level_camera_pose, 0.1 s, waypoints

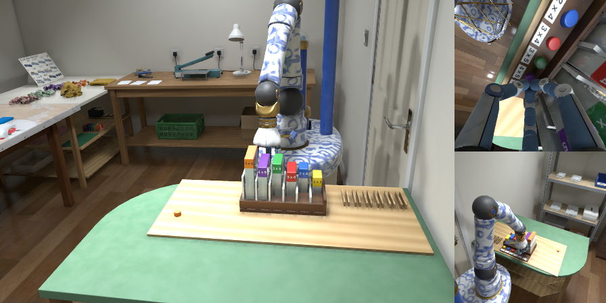R 100 532 1101, -3 99 -16, -18 -17 -97, 3, tips 0 -10 145, 8 4 144, -8 4 144. Base. Camera 596, -2 38 92, 100 5 0
R525633525497599484482483403003t500500500i500500500m500500500 B500500500

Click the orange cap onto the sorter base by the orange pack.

R525633525496599485482484403021t500492502i508505503m492505503 B501500500
